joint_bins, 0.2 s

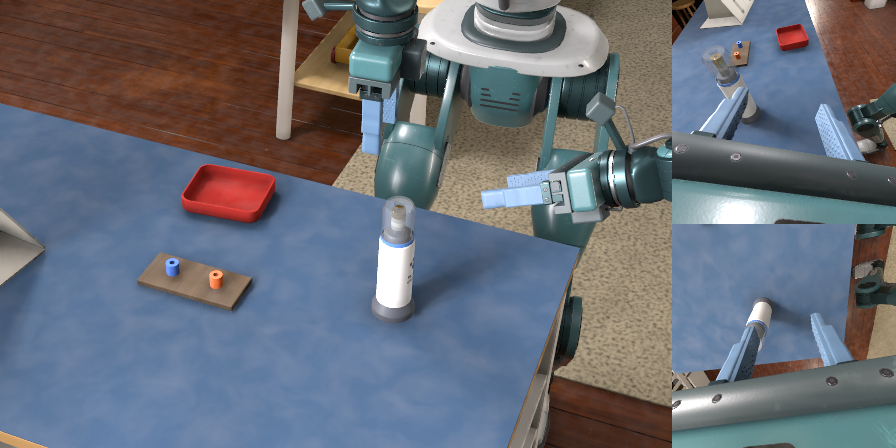R joints 112 20 -104 77 -69 89 -34, 515 -79 215, 0 0 -100, -100 2 0, 58. L joints 76 45 -85 85 -34 57 -102, 497 71 145, -10 -91 -40, -91 24 -33, 75. Torso joints 322. Camera 1569 158 913, -76 -21 -61, -27 96 2

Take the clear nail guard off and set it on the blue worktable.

126 119 126 113 129 126 153 134 111 126 136 124 143 115 123 174 128
